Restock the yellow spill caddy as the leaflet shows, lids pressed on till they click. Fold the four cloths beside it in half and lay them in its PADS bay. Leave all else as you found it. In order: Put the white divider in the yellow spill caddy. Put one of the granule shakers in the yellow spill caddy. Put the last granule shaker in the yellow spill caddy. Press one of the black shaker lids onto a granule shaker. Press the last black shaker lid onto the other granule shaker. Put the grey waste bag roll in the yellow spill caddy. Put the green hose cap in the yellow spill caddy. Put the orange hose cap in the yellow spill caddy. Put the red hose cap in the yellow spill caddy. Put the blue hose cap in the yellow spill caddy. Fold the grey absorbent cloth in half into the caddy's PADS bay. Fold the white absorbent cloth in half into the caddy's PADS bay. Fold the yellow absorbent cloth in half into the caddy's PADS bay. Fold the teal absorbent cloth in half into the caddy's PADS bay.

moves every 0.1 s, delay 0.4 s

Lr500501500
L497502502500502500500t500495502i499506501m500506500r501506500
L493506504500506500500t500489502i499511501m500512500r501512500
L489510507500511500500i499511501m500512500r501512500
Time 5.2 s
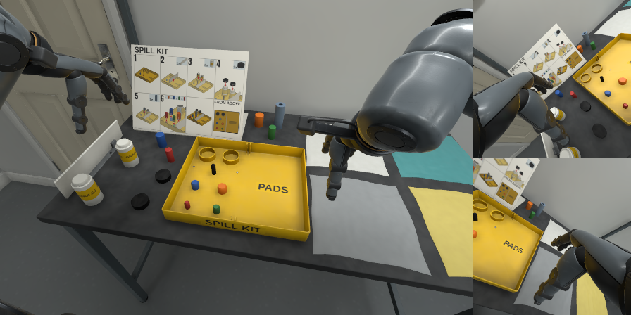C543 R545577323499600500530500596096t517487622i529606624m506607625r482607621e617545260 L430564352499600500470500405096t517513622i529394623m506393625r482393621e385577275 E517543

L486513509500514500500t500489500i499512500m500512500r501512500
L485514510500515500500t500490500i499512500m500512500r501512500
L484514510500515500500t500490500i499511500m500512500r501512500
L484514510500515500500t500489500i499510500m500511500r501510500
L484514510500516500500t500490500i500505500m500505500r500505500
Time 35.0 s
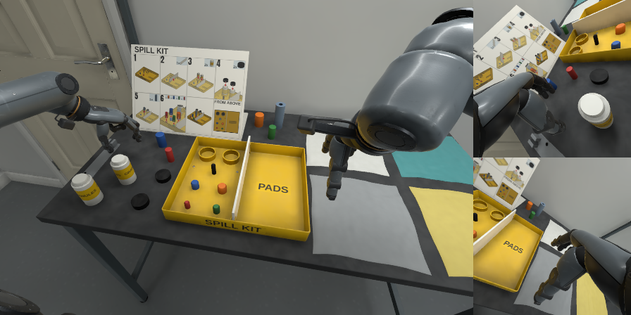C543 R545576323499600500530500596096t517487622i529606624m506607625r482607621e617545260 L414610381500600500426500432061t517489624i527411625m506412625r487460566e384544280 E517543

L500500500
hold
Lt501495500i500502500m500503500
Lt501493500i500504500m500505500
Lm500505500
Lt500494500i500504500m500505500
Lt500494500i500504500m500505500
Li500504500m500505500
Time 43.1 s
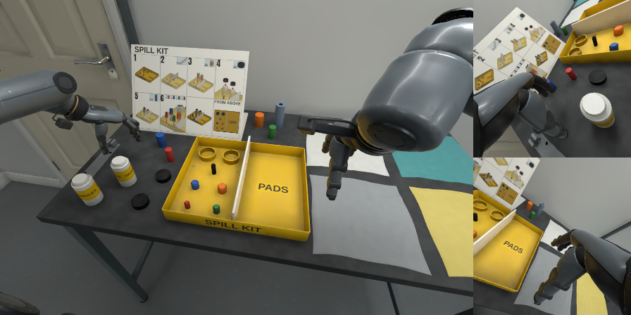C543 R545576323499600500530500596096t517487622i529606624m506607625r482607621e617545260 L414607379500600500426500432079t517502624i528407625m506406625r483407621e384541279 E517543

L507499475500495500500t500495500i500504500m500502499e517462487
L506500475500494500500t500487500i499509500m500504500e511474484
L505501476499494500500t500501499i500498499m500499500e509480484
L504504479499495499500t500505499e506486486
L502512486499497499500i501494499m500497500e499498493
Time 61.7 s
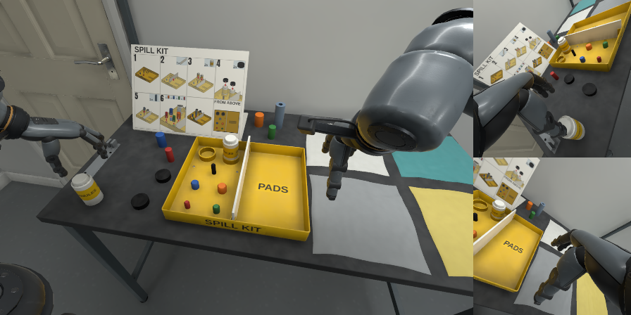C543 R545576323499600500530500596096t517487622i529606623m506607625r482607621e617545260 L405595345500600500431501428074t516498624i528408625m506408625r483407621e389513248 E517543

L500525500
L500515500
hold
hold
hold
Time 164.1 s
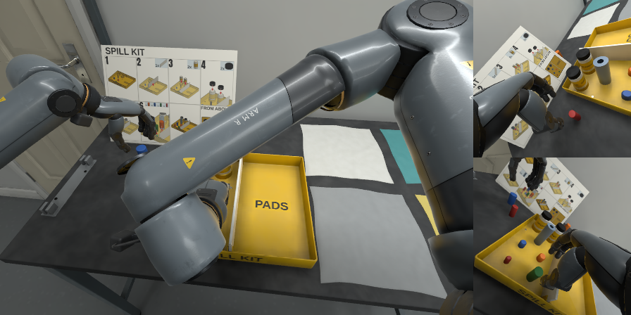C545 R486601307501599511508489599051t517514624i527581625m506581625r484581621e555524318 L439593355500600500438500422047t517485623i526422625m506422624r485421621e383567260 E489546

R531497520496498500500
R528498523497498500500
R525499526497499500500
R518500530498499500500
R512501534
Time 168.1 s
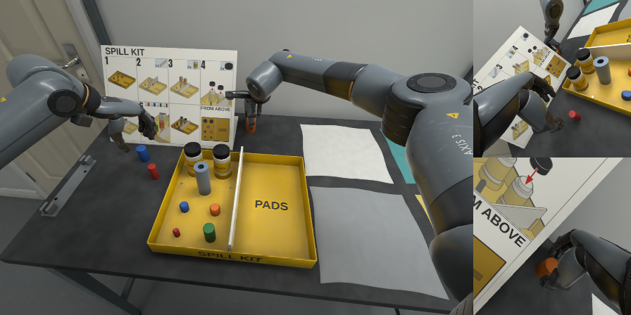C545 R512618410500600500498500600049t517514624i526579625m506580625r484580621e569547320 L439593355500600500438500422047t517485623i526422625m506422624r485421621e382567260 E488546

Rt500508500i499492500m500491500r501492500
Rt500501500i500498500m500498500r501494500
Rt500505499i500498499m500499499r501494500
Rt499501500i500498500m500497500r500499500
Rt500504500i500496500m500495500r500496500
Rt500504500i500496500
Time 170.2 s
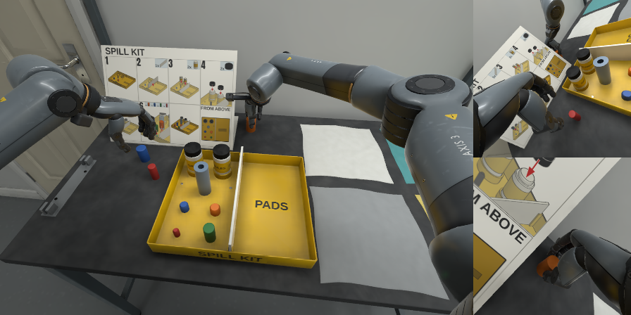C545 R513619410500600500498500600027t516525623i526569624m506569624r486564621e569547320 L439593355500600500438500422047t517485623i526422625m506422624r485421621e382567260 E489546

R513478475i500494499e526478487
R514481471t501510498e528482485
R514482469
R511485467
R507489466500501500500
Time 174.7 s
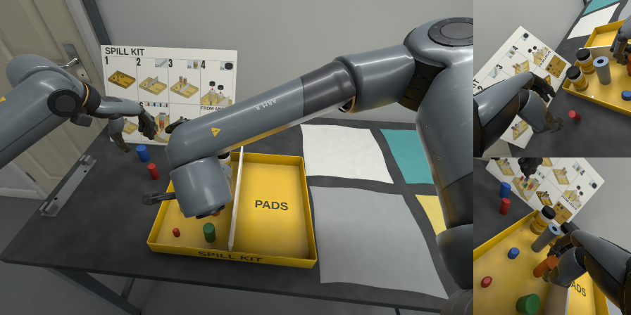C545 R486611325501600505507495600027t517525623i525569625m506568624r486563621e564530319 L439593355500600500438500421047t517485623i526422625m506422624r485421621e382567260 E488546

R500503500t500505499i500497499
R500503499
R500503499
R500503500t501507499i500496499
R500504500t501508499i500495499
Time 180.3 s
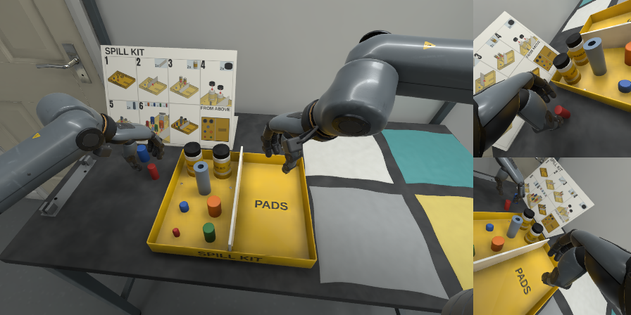C545 R524586332499600500455499589036t517520624i526574625m506573624r485573621e616524274 L441610354500600500438500422042t517482623i526424624m506424625r485424621e383574257 E489546

L499506500t500498500i500502500m500502500r500503500
L499513500t500495500
R500500500 L499516500t501487498i500506499m500504499
L499515500t500498500i500501500m500501500
L500509500t500503500
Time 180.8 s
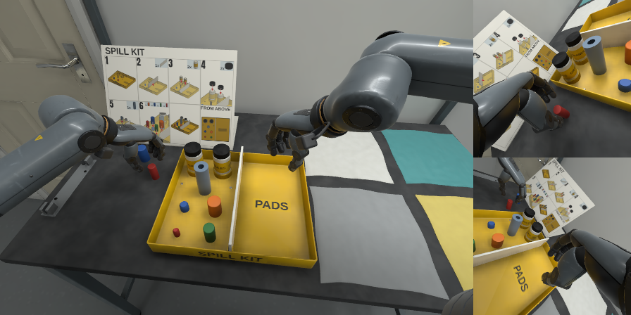C545 R526585333499600500453500588036t517520624i526574625m506573624r485573621e617525272 L441611353500600500438500422042t517482623i526424624m506424625r485424621e383575257 E489546

Li500499501
Lt500503501
hold
Lt500498500i500503500m500503500r500503500
Lt500492500i499508500m500509500r501509500
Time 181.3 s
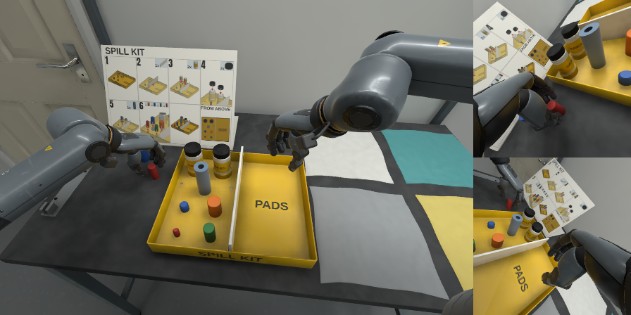C545 R526585333499600500453500588036t517520624i526574625m506573624r485573621e617525272 L441617354500600500438500422033t517476623i526427624m506427625r485426621e384577256 E489546

Lt500494500i499506500m500506500r501507500
Lt500495499i500503499m500501499r501506500
Lt500499500i500503500m500502500
Lt500497500i500505500m500505500r500504500
Lm500504500
Lt500496500m500504500
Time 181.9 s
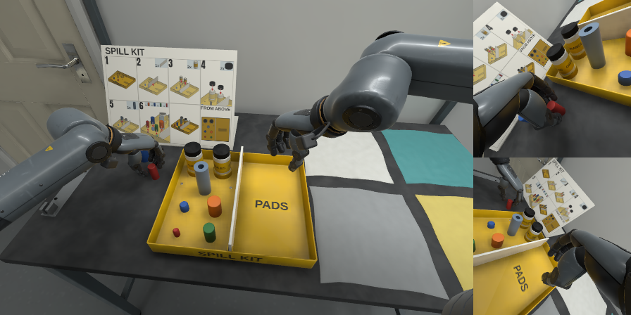C545 R526585333499600500453500588036t517520624i526574625m506573624r485573621e617525272 L441617353500600500438500422025t517474624i525433625m506433625r486433621e384577256 E489546

Lt500498500m500501500r500503500
Lt500494499i500504499m500502500r500505500
Lt501492498i500505498m500502499
hold
Lt501491498i499506499m500504499r500503500
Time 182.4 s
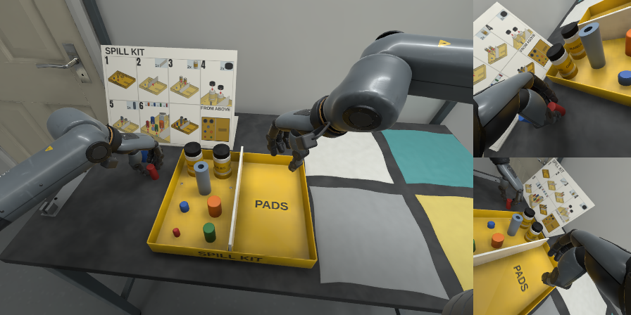C545 R526585333499600500453500588036t517520624i526574625m506573624r485573621e617525272 L441617353500600500438500422017t517471624i525438625m506437625r486438621e384577256 E489546

Lt501494498i500505499
hold
L500498500t501495499
L500491500i500504499m500502499
L500482499t501493499
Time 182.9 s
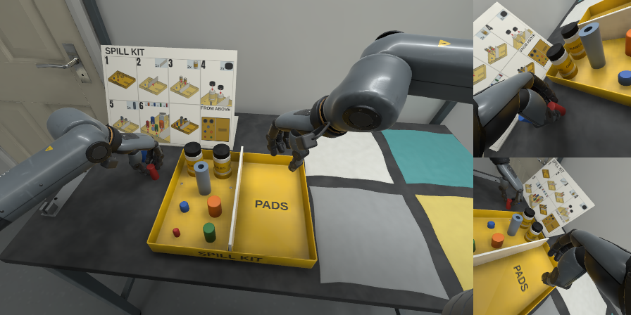C545 R526585333499600500453500588036t517520624i526574625m506573624r485573621e617525272 L441617353500600500438500422015t517469623i525438624m506437625r487443621e384577256 E489546

L500474499m500502499
L500469498t501495499i500503499
L501471495499502500500t500496499
L502476492499505500500m500502499
L505487487500509500500t500497499i500503499
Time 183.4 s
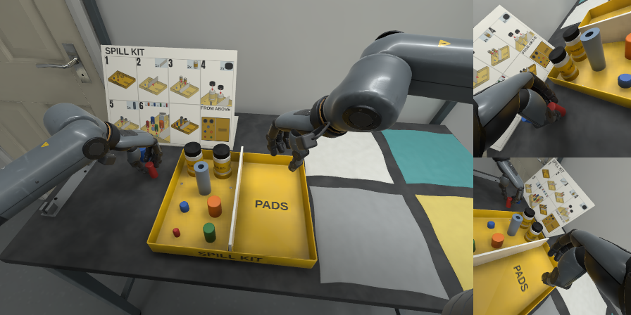C545 R526585333499600500453500588036t517520624i526574625m506573624r485573621e617525272 L441614353500600500438500422015t517470624i525439625m506438625r487445621e384576257 E489546

L507495482500513500500
L508499478500515500500t501496499
L509500478500516500500t501495499
L508500478499516500500t501493498i500503499m500502499
L508500479499515500500t501492498i500504499
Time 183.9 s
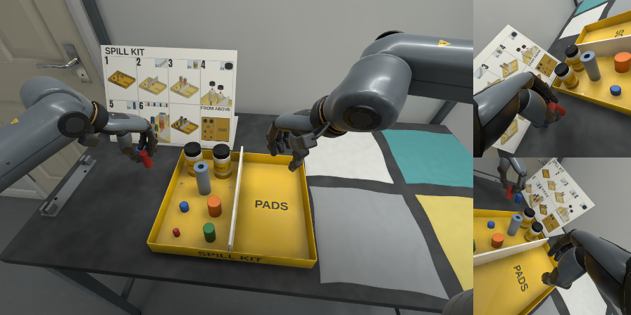C545 R526585333499600500453500588036t517520624i526574625m506573624r485573621e617525272 L442600350500600500432500426015t517470624i525439625m506438625r487445621e382571257 E489546

L509500479500515500500t501491498i500505499m500503499e497496495
L509500478500516500500t501490498
L508500478499516500500i500506498
L509500478499515500500t501491498m500504499
L511500478499514500500t501494499i500505499m500503499
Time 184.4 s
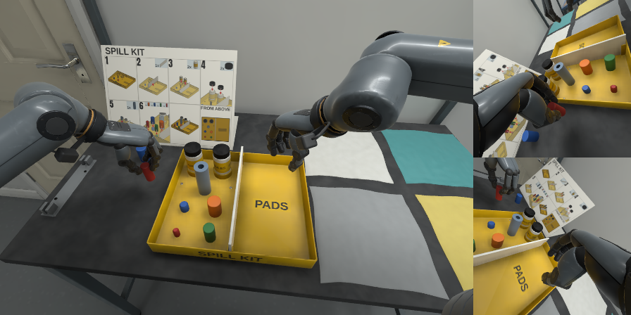C545 R526585333499600500453500588036t517520624i526574625m506573624r485573621e617525272 L447600338500600500414500449015t517470623i525439625m506438625r487445621e380570253 E489546

L513501477499514500500t501495499i500503499
L517501475500514500500t501496499m500502499
L519502475500513500500t501497499i500502499
L521502474500512500500t500498499
L520504475499511500500
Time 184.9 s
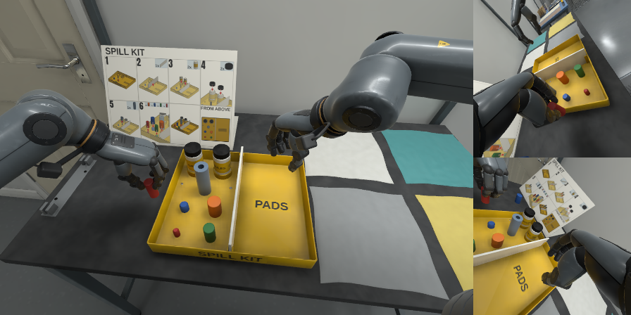C545 R526585333499600500453500588036t517520624i526574625m506573624r485573621e617525272 L452600325499600500403499476014t517469624i525439625m506438625r487445621e379570251 E489546

L515511481499509500500t500494498i500503499
L509518489500506499500t501490498i500505499m500503499
L504518495t501489498
L501514498i500506499m500504499
L500507500
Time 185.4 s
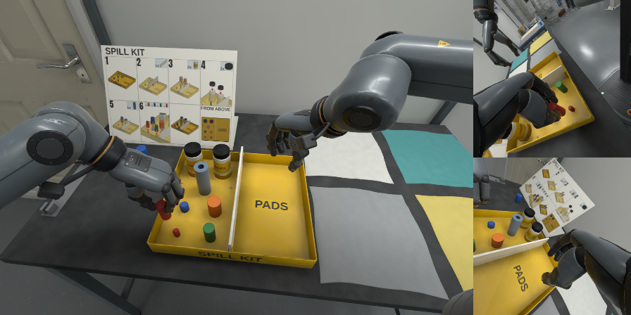C545 R526585333499600500453500588036t517520624i526574625m506573624r485573621e617525272 L462602312499600500400499501016t517471624i525439625m506438625r487445621e380572251 E489546

Lt501494498i500505498m500503498
Lt501496499i500503499m500503499
Lt501497499
Li500502499m500502499
Lt501497499m500502499
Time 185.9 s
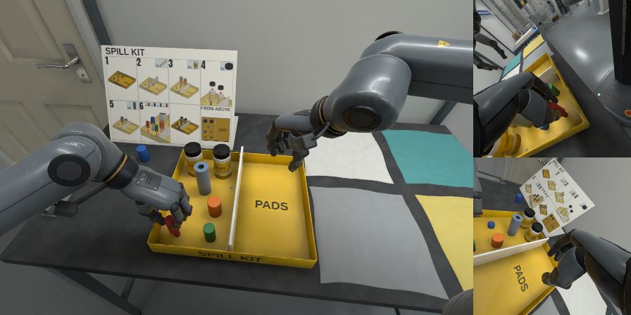C545 R526585333499600500453500588036t517520624i526574625m506573624r485573621e617525272 L465609308500600500400500506014t517469624i525439625m506438625r487445621e380575250 E489546

Lt500497499i500501499m500501499
L499500501t500494499i500503500m500502500
Lt501490498i500505499m500503499
L500500500t501489497i500506498
Lt501491498i500505498m500504498
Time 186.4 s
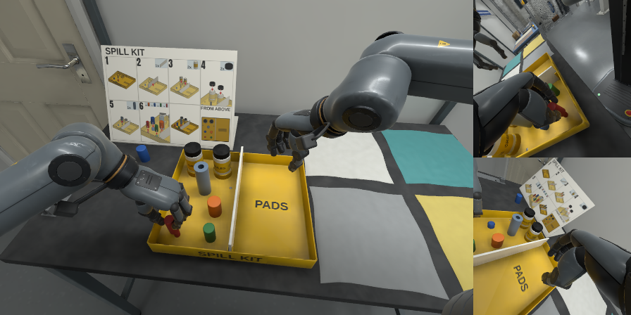C545 R526585333499600500453500588036t517520624i526574625m506573624r485573621e617525272 L465609308500600500400500506015t517470624i525439625m506438624r487445621e380575250 E489546

Lt501494499i500504499m500503499
L501500500500500501500t501496499i500503499
hold
L501501501501500501500t500496499
L501501501501500501500t500496499i500502500m500502499
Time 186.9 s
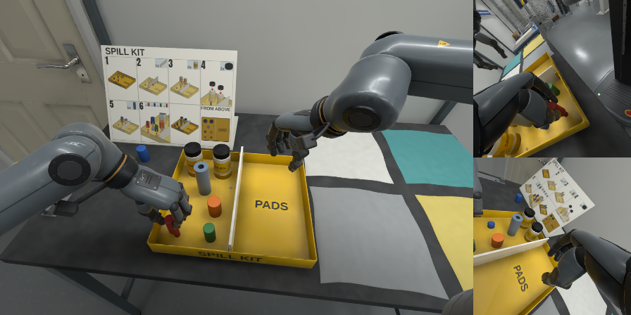C545 R526585333499600500453500588036t517520624i526574625m506573624r485573621e617525272 L465609309500600500400500506014t517469623i525439625m506438625r487445621e380575250 E489546

L501501500t500495499i500503500
L501502500500500501500t500494499
L501504500t500495499i500503499
L500504500t501496499i500502499
L500504500t501497499
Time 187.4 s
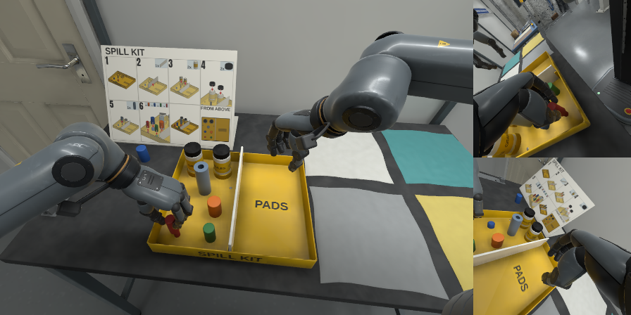C545 R526585333499600500453500588036t517520624i526574625m506573624r485573621e617525272 L465610309498600501400498506015t517470624i525439625m506438625r487445621e381575251 E489546

L500503500t501498499m500502499
L500503500
L500504500t500494499i500503499
L500504500t500490498i500505499m500503499
L500503500t501489498
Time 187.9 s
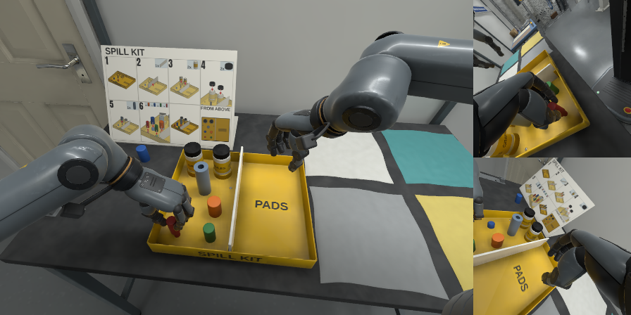C545 R526585333499600500453500588036t517520624i526574625m506573624r485573621e617525272 L465612309498600501400497506015t517470624i525439625m506438625r487445621e381576251 E489546

L500503500t501490497i500506498
L500504500t501493498i500505499
L500504500t501495499i500504499m500503499
L500504500t501496499i500503499
L500503500t501497499i500502499m500502499
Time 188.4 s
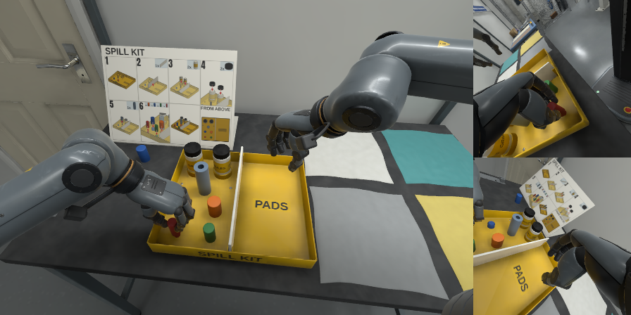C545 R526585333499600500453500588036t517520624i526574625m506573624r485573621e617525272 L465614309498600501400497506014t517469624i525439625m506438625r487445621e381577251 E489546

L500503500t500497499
L500504500
L500504500t500493498i500503499m500502499
L499503500t501490498i500505499m500503499
L500500500t501489498i500505499m500504499
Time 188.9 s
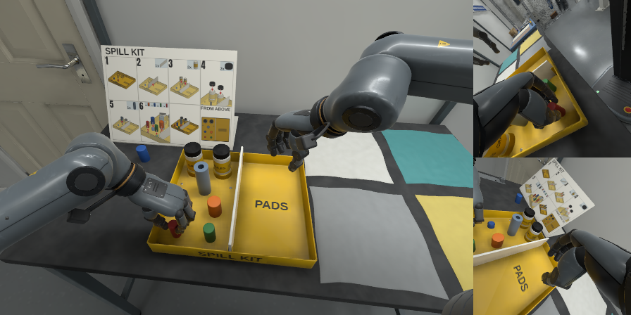C545 R526585333499600500453500588036t517520624i526574625m506573624r485573621e617525272 L465616309498600501400498506015t517470624i525439625m506438625r487445621e381577250 E489546

L500499500
Li500506498
hold
hold
hold
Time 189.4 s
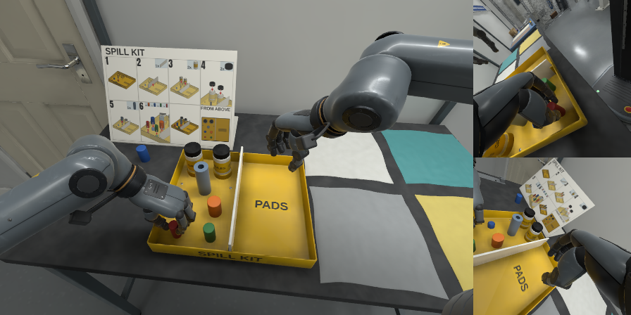C545 R526585333499600500453500588036t517520624i526574625m506573624r485573621e617525272 L465617309498600501400498506014t517469623i525439625m506438624r487445621e381578250 E489546

Lt501494498i500504499m500503499
Lt500499500i500501500m500501500
Lt500501500i500499500m500499500r500499500
Lt500501500i500498500m500498500r500498500
Lt500502500i500498500m500497500r500497500
Lt500502500i500497500m500497500r500497500
Lt500505500i501494500m500495500r499492500
Lt500503500m500497500r499491500
Lr499491500
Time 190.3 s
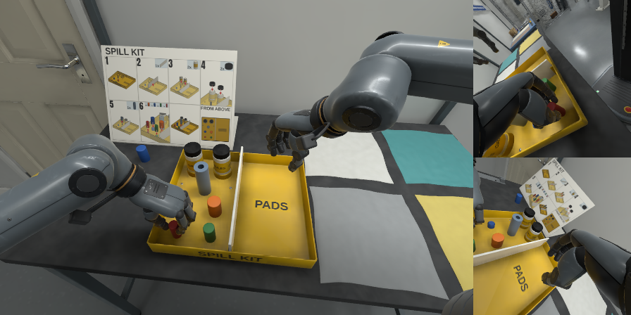C545 R526585333499600500453500588036t517520624i526574625m506573624r485573621e617525272 L465617309498600501400498506017t516471624i525438625m506437625r487444621e381578250 E489546

Li500499500
hold
hold
L500490499t501502500i500498500m500497500r500497500
L499480500t501508500i501492500m500492500r499492500
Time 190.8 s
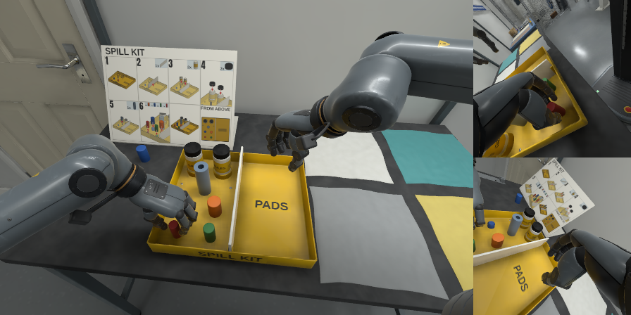C545 R526585333499600500453500588036t517520624i526574625m506573624r485573621e617525272 L465617309498600501400497506027t516475624i525432625m506432625r486434621e381578250 E489546

L498473502t500510500i501491500m500490500r499491500
L495472505500498500500
L486480513500495499500
L478490521499492499500
L473496526499491499500
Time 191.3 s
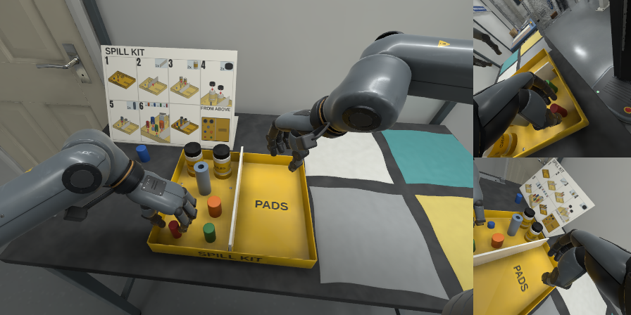C545 R526585333499600500453500588036t517520624i526574625m506573624r485573621e617525272 L465612309498600501400498506032t517477624i526429625m506429625r485428621e381576251 E489546

L472497527500491499500
L473498527500491500500
L473497527500490500500
L473497527501490499500
L474498527501491499500
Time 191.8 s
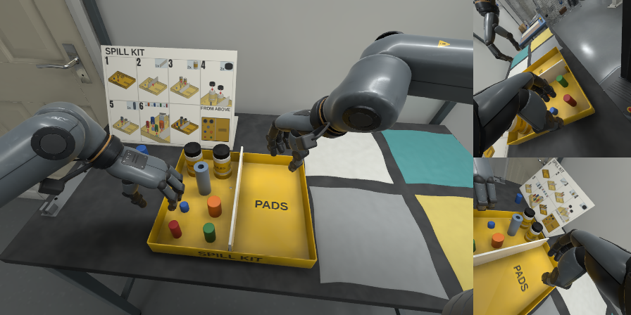C545 R526585333499600500453500588036t517520624i526574625m506573624r485573621e617525272 L456603318499600500400499495047t516485624i526422625m506421625r485422621e380572251 E489546

L478500530500491500500
L483501533500491500500
L488503535500491500500
L489504536500492500500
L490504536501492501500
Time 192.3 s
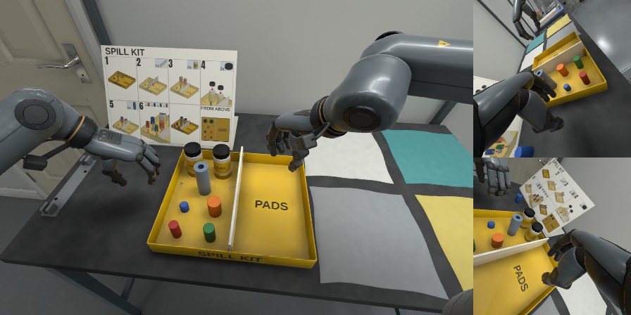C545 R526585333499600500453500588036t517520624i526574625m506573624r485573621e617525272 L441602333501600500403501478047t516485624i526422625m506421625r485422621e380571252 E488546

L489503536501491501500
L489504536501491500500
L490505536501492500500
L491508532500493500500e514495520
L492510527501493500500
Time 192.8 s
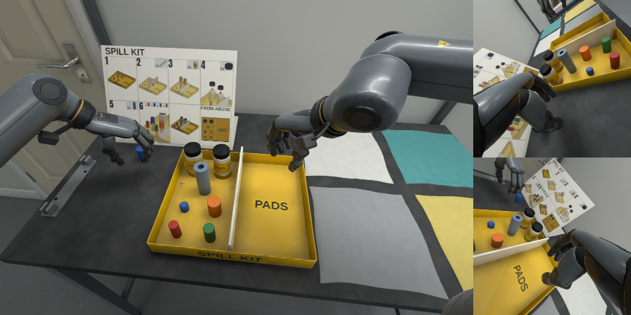C545 R526585333499600500453500588036t517520624i526574625m506573624r485573621e617525272 L434604352500600499408500462047t516485624i526422625m506421625r485422621e385572263 E488546

L495512516
L499512506
L500508501
L500503499500500501500
hold
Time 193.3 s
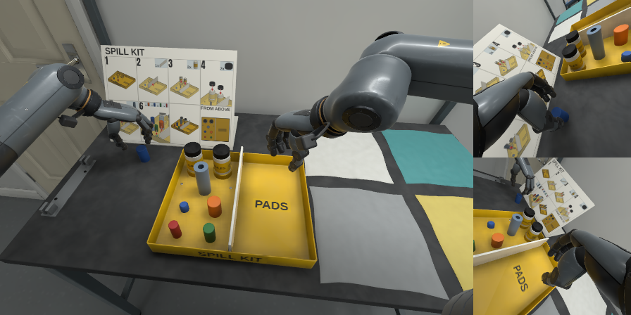C545 R526585333499600500453500588036t517520624i526574625m506573624r485573621e617525272 L428607370501600500414500448047t516485624i526422625m506421625r485422621e393570274 E489546

hold
L500506500t500498500i500501500m500502500r500501500
L500513500
L500516500
L500515500
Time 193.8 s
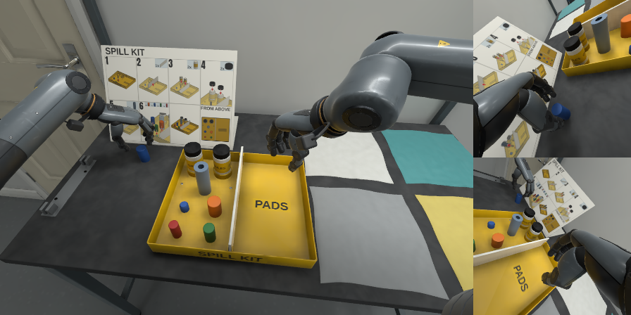C545 R526585333499600500453500588036t517520624i526574625m506573624r485573621e617525272 L428611372500600500415500448047t516485624i526422625m506421625r485422621e394571275 E489546

L500509500
hold
hold
hold
hold
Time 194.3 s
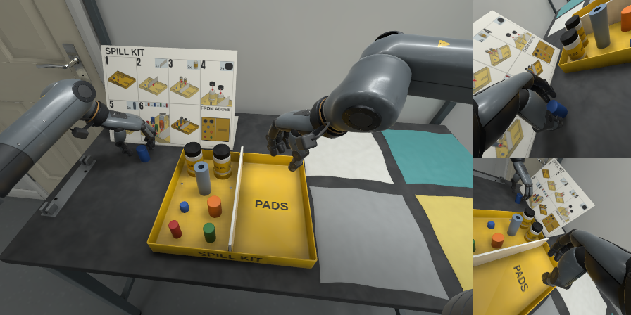C545 R526585333499600500453500588036t517520624i526574625m506573624r485573621e617525272 L428617372500600500415500448044t517483624i526423625m506423625r485423621e395574274 E489546

Lt500494500i499506500m500506500r501506500
Lt500489500i499511500m500511500r501511500
Lt500496499i500503499m500502499r501507500
Lt500499500i500502500m500502500r500502500
Lt500497500i500504500m500503500r500503500
Lt501497500i500503500m500503500
Lt501492499i500505499m500503499
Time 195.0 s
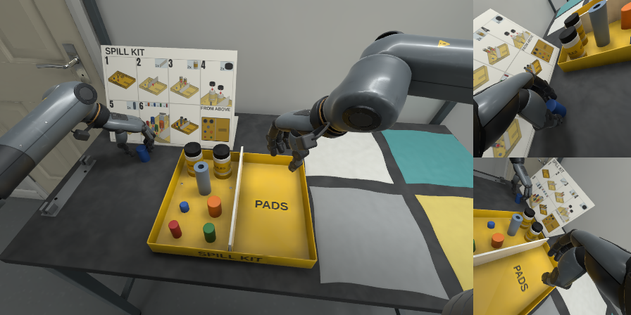C545 R526585333499600500453500588036t517520624i526574625m506573624r485573621e617525272 L428618372500600500415500448029t517476624i526430625m506431625r485430621e395574274 E489546

Lt501489497i500506498m500504498r500505500
Lm500504499
Lt500492498
Li500506499m500504499
hold
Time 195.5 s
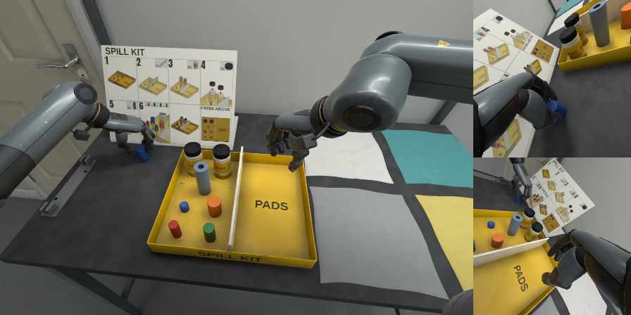C545 R526585333499600500453500588036t517520624i526574625m506573624r485573621e617525272 L428618372500600500415500448024t517473624i525433624m506432624r486434621e395574274 E489546

hold
L500492499
L500483498
L500474498
L500471497
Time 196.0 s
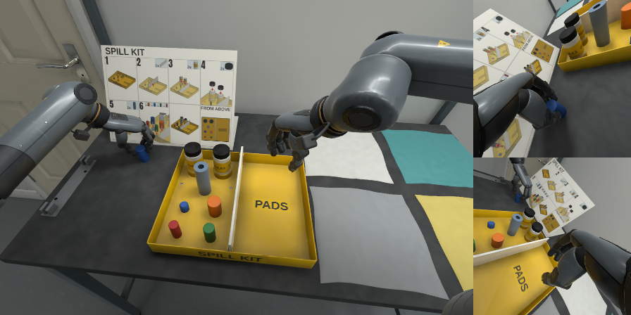C545 R526585333499600500453500588036t517520624i526574625m506573624r485573621e617525272 L428618372500600500415500448023t516472623i525434624m506433624r486438621e395574274 E489546

L501474492500503500500
L502480488500506500500
L505488482500510499500
L507495478500514499500
L507497476499515500500
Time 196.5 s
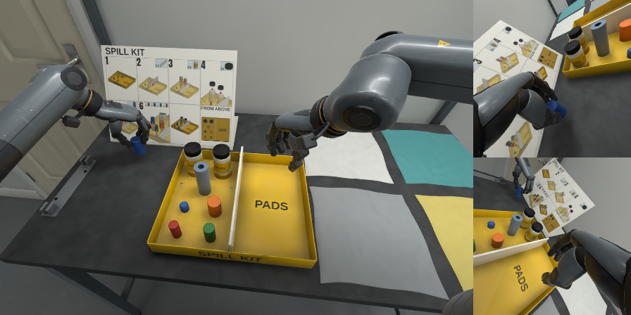C545 R526585333499600500453500588036t517520624i526574625m506573624r485573621e617525272 L428606371500600500414500448023t516473623i525434625m506433624r486438621e394571274 E489546

L507497476499515500500e494498493
L507498476500515500500e493498492
L507497475500515500500
L507497475499515500500
L507497476499515500500
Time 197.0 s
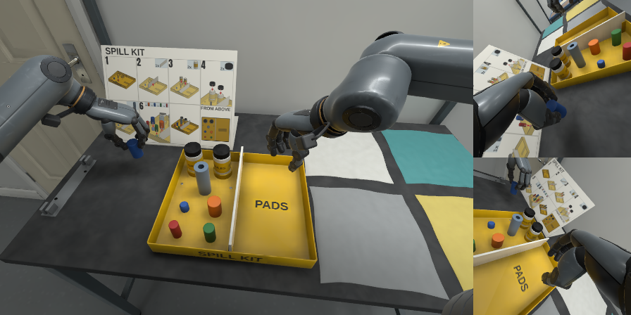C545 R526585333499600500453500588036t517520624i526574625m506573624r485573621e617525272 L431601360500600500405500469023t516473623i525434625m506433624r486438621e390570271 E489546

L508497477500515500500
L508497477500514500500
L511498478499513500500
L516499480499512500500
L523500484500509500500
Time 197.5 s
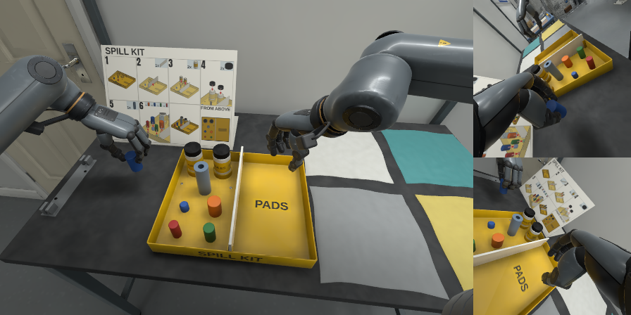C545 R526585333499600500453500588036t517520624i526574625m506573624r485573621e617525272 L435600346500600500400500497023t516473623i525434625m506433624r486438621e387569266 E489546

L528500487500507500500
L530500488499506500500
L530501489499506499500
L530501489500506499500e506501507
L529501489500506500500
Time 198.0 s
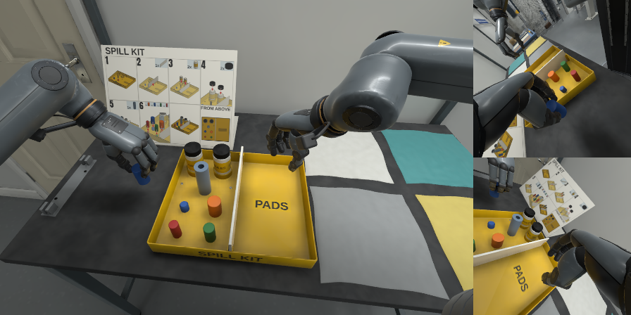C545 R526585333499600500453500588036t517520624i526574625m506573624r485573621e617525272 L444599335500600500402500519023t516473623i525434625m506433624r486438621e386571265 E489546

L528502489500506500500
L525506490500506500500
L517514493
L508522497
L502521499500500499500
